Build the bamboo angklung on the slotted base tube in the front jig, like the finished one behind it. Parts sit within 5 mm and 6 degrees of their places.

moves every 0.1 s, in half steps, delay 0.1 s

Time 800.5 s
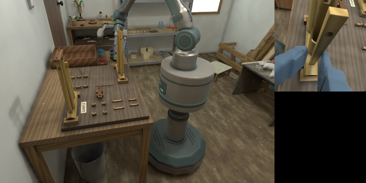C535 R470616522496574433400498503024e528499533

hold
hold
hold
hold
R499496502
R500496508
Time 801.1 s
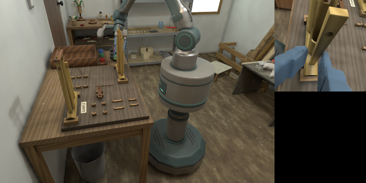C535 R470616522496574433400498503024e528499533

R500492523
R500488537
R489488545506496500500
R474494538513490499500
R449506512523482498500
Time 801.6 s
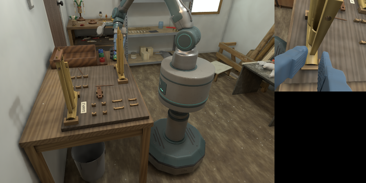C535 R468614530498575434400498501024e528500536

R426518481530478498540
R418524447532480499540
R424528424532484499540
R440528406529490500540
R454528393529494502524
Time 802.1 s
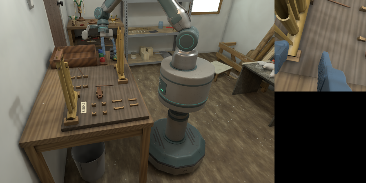C535 R449620520509589456401503484064e516504527

R468526387526498503500
R478526383526502503500
R485526381524504505500
R486528382523502507500
R489528386523502507500
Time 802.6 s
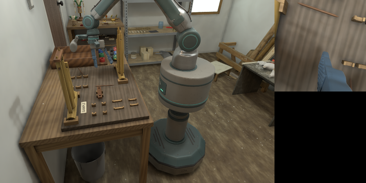C535 R442628491508597478401504485080e511505507

R489528393522504509500
R491528410521504508500
R493524429519502507500
R496518455513502506500
R498510477507502504500
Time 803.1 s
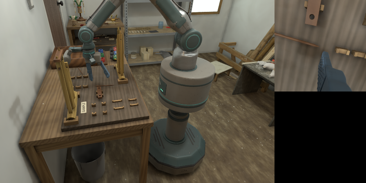C535 R439636467502600498401501487080e509509488

R500504494
hold
R502498501499500502500
hold
hold
